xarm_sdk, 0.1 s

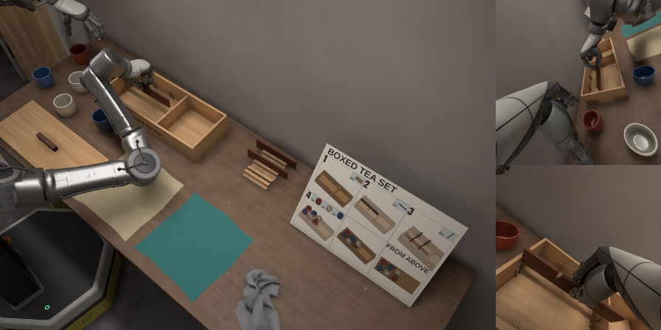R 651 -56 117, 3 -1 -100, 98 20 3, 2, tips 17 41 134, 26 59 135, 7 58 135, -11 46 60. L 599 220 203, 0 0 -100, -64 77 0, 104, tips 9 10 133, 25 -112 135, 6 -113 135, -11 -113 131. Base. Camera 181 -1182 1300, 36 43 -83, 75 -66 -2
right.set_servo_cartesian([650.7, -56.4, 117.2, 178.5, 0.7, 101.8])
right.set_gripper_position(13)
right.move_thumb(17.0, 40.8, 133.8)
right.move_index(26.3, 58.8, 135.4)
right.move_middle(7.5, 58.3, 135.1)
right.move_ring(-10.8, 46.2, 60.0)
left.set_servo_cartesian([599.4, 220.4, 203.3, -179.7, -0.1, -140.2])
left.set_gripper_position(850)
left.move_thumb(8.8, 10.0, 133.1)
left.move_index(24.9, -112.4, 134.9)
left.move_middle(6.5, -112.6, 135.3)
left.move_ring(-11.3, -113.2, 131.3)
base.move(0.0, 0.0, 0.0)

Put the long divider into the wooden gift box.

right.set_servo_cartesian([650.3, -55.7, 109.3, 178.5, 0.7, 101.8])
right.set_gripper_position(0)
right.move_thumb(11.9, 51.5, 129.9)
right.move_index(25.3, 54.5, 133.9)
right.move_middle(6.8, 52.7, 132.3)
right.move_ring(-10.8, 46.3, 59.9)
